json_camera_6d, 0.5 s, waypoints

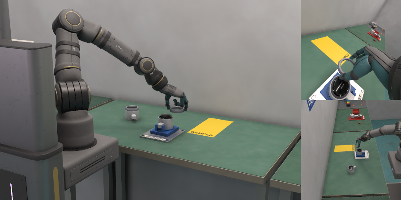R 104 31 1726, 12 81 57, 94 9 -33, 36, tips 13 5 104, 13 72 105, 5 37 59. Base. Camera 598, 0 -96 -27
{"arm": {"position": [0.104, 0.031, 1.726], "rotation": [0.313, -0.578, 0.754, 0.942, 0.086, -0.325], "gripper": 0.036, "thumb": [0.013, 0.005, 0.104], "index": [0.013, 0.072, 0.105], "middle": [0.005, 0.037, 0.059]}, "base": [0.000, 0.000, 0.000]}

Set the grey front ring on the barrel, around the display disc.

{"arm": {"position": [0.059, 0.045, 1.733], "rotation": [0.315, -0.575, 0.755, 0.941, 0.088, -0.326], "gripper": 0.021, "thumb": [0.012, 0.007, 0.105], "index": [0.013, 0.069, 0.105], "middle": [0.005, 0.037, 0.059]}, "base": [0.000, 0.000, 0.000]}
